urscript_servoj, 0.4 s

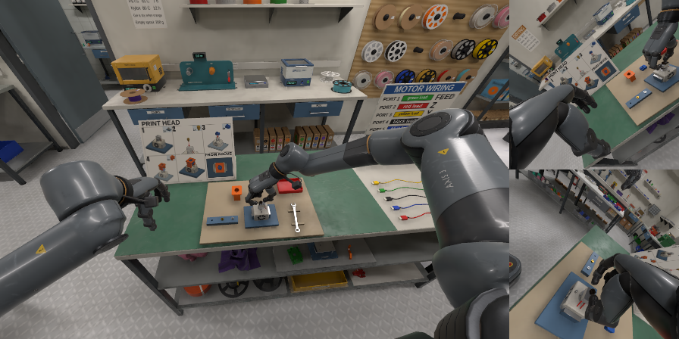R joints 87 57 -123 80 -12 37 82, 577 -140 103, 0 0 -100, 13 99 0, 9, tips 17 28 108, 25 64 110, 6 43 72, -13 40 65. L joints 26 63 -30 142 42 -87 57, 482 157 263, 0 0 -100, -99 15 0, 69, tips 17 -4 124, 27 -89 125, 6 -90 125, -13 -40 66. Torso joints 757. Camera 132 -20 668, 73 -17 -66, -22 -98 0
servoj([1.5194, 0.9962, -2.1381, 1.3913, -0.2132, 0.6402, 1.4363]) # right
rq_move(232) # right
set_thumb([0.017, 0.028, 0.108]) # right
set_index([0.025, 0.064, 0.110]) # right
set_middle([0.006, 0.043, 0.072]) # right
set_ring([-0.013, 0.040, 0.065]) # right
servoj([0.4571, 1.1017, -0.5157, 2.4860, 0.7339, -1.5163, 1.0008]) # left
rq_move(73) # left
set_thumb([0.017, -0.004, 0.124]) # left
set_index([0.027, -0.089, 0.125]) # left
set_middle([0.006, -0.090, 0.125]) # left
set_ring([-0.013, -0.040, 0.066]) # left
set_torso([0.757])

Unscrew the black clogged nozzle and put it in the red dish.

servoj([1.7479, 1.0336, -2.4180, 1.8036, -0.0315, -0.1554, 2.0544]) # right
rq_move(233) # right
set_thumb([0.017, 0.029, 0.108]) # right
set_index([0.025, 0.064, 0.109]) # right
set_middle([0.006, 0.044, 0.074]) # right
set_ring([-0.013, 0.041, 0.066]) # right
servoj([0.4546, 1.1029, -0.5149, 2.4852, 0.7330, -1.5138, 0.9995]) # left
set_index([0.028, -0.089, 0.125]) # left
